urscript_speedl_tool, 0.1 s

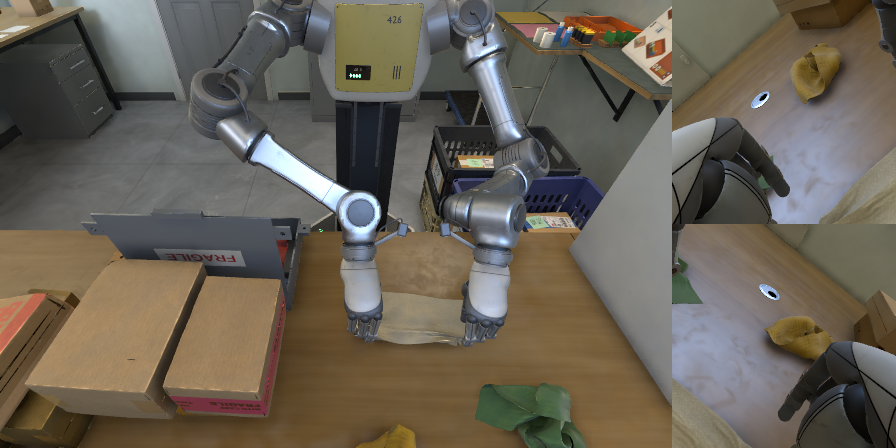R 56 617 356, 0 100 -1, 3 -1 -100, 21, tips 14 25 134, 17 76 135, 7 47 80, -11 43 71. L 248 617 346, 0 100 -1, 18 1 98, 20, tips 14 -25 134, 17 -77 135, 7 -47 80, -11 -43 71. Base. Camera 682, -1 69 72, 100 1 0

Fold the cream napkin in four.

speedl(in_tool([0.020, -0.101, -0.052, 0.00, 0.00, -0.29]), a=5) # right
rq_move(204) # right
set_thumb([0.000, 0.000, 0.000]) # right
set_index([0.000, 0.000, 0.000]) # right
set_middle([0.000, 0.000, 0.000]) # right
set_ring([0.000, 0.000, 0.000]) # right
speedl(in_tool([-0.005, 0.090, -0.048, 0.01, 0.00, 0.38]), a=5) # left
rq_move(204) # left
set_thumb([0.000, 0.000, 0.000]) # left
set_index([0.000, 0.000, 0.000]) # left
set_middle([0.000, 0.000, 0.000]) # left
set_ring([0.000, 0.000, 0.000]) # left
set_base([0.000, 0.000, 0.00])
